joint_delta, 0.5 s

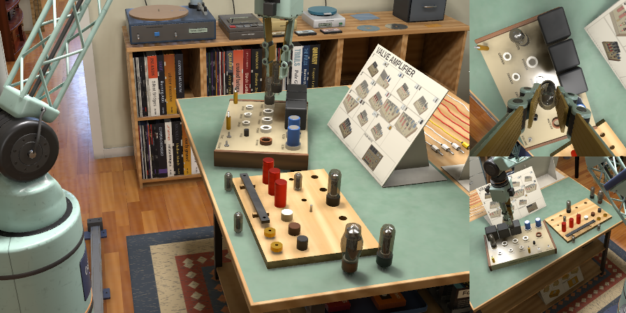R joints -30 32 89 -1 60 -13, 733 400 223, 0 -2 -100, 69 -72 1, 29. Torso joints 32. Camera 233 -1270 809, 19 87 -45, 98 -22 0

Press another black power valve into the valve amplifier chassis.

R462545487508462533471
